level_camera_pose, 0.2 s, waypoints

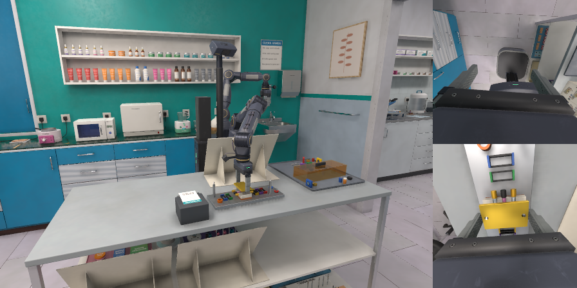R 121 464 1079, 1 100 0, -34 0 94, 92. L 417 152 2079, 0 100 0, 26 0 -97, 110. Base. Camera 537, 0 23 97, 100 1 0
R530616520501600500466500594092 L604538770500600500526500403110 B500500500

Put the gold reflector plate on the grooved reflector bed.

R530617520501600500466500594085 B501500500
